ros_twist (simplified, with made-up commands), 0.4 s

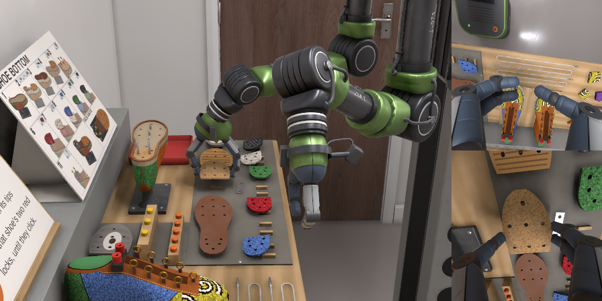R 456 -38 49, 0 0 -100, -100 1 0, 71, tips 0 -43 145, 12 45 147, -12 46 147. L 301 488 213, 0 0 -100, -3 100 0, 22, tips 0 20 130, 12 -19 131, -12 -19 131. Base. Camera 424 1307 710, 0 -91 -41, -100 0 -1

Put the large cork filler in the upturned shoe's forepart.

right_twist: {linear: {x: 0.039, y: -0.035, z: 0.201}, angular: {x: 0.00, y: 0.00, z: 0.00}}
right_gripper: {position: 0.056}
right_thumb: {thumb_x: 0.000, thumb_y: 0.000, thumb_z: 0.000}
right_index: {index_x: 0.000, index_y: 0.000, index_z: 0.000}
right_middle: {middle_x: 0.000, middle_y: 0.000, middle_z: 0.000}
left_twist: {linear: {x: 0.000, y: 0.000, z: 0.000}, angular: {x: 0.00, y: 0.00, z: 0.00}}
left_gripper: {position: 0.022}
left_thumb: {thumb_x: 0.000, thumb_y: 0.000, thumb_z: 0.000}
left_index: {index_x: 0.000, index_y: 0.000, index_z: 0.000}
left_middle: {middle_x: 0.000, middle_y: 0.000, middle_z: 0.000}
cmd_vel: {linear: {x: 0.000, y: 0.000}, angular: {z: 0.000}}
